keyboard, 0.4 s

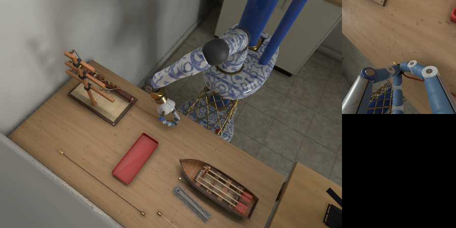R 80 1088 533, 46 83 -33, -67 56 49, 4, tips 0 -6 143, 12 4 145, -12 3 145. Base. Camera 1152, 5 88 47, 100 -6 0

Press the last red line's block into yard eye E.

> a20 r72 w23 i2 e13 j1 x4 index 0 1 1 middle -1 1 1
